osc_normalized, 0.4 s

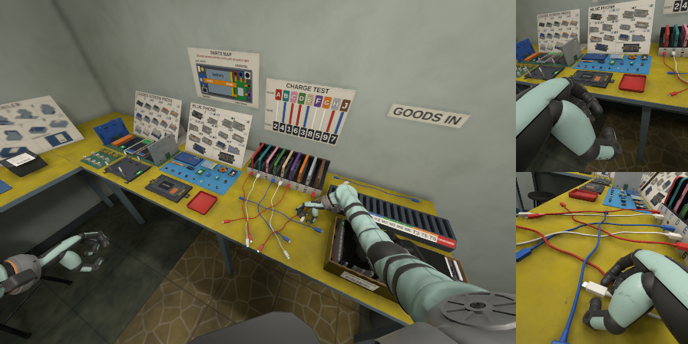R 458 -328 798, -34 46 -82, 81 58 0, 11, tips 15 23 90, 15 55 91, 5 37 63. L 374 290 1014, 2 -57 -82, -100 -4 0, 14, tips 14 -21 90, 14 -58 92, 5 -36 62. Base. Head -15 39. Camera 103 -21 1455, 72 -20 -67, -25 -97 1

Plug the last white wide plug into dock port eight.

[0.001, 0.002, -0.001, 0.000, 0.000, 0.000, 0.90, 0.001, 0.031, 0.000, 0.001, -0.028, 0.005, 0.000, 0.000, 0.000, 0.000, 0.000, 0.000, 0.000, 0.000, 0.000, 0.65, 0.000, 0.000, 0.000, 0.000, 0.000, 0.000, 0.000, 0.000, 0.000, 0.000, 0.000, 0.000, 0.000, 0.000]
